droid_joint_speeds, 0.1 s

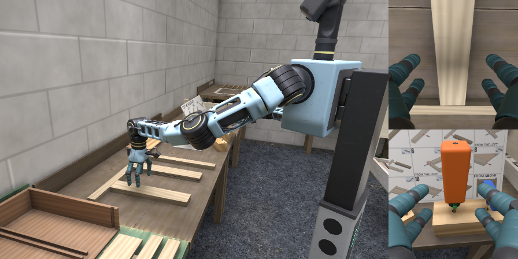R joints 18 29 11 60 93 -46 10, 643 -420 955, 89 36 -29, 38 -92 2, 59, tips 19 -38 131, 19 38 131, -19 38 131, -19 -38 131. L joints 45 36 -39 52 51 -83 -61, 552 394 858, 0 0 -100, -46 89 0, 81, tips 19 48 131, 19 -49 131, -19 -48 131, -19 49 131. Torso joints 794. Base. Camera -235 938 1376, 64 -70 -31, -73 -68 4

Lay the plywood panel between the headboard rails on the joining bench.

[-0.01, 0.00, 0.02, 0.00, 0.01, -0.01, -0.01, 0.47, 0.000, 0.000, 0.000, 0.000, 0.000, 0.000, 0.000, 0.000, 0.000, 0.000, 0.000, 0.000, -0.02, 0.02, 0.00, 0.04, 0.00, -0.01, 0.02, 0.28, 0.000, 0.000, 0.000, 0.000, 0.000, 0.000, 0.000, 0.000, 0.000, 0.000, 0.000, 0.000, 0.000, 0.000, 0.000, 0.00]
